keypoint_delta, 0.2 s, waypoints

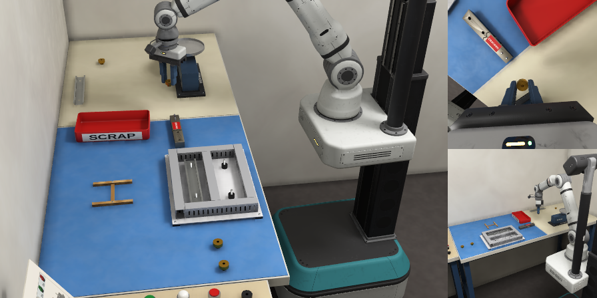R -173 985 1804, 0 100 1, -90 0 44, 24. Base. Camera 1959, 0 57 82, 100 0 0

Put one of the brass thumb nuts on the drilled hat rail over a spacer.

R511496458480500516519500483 B500500500
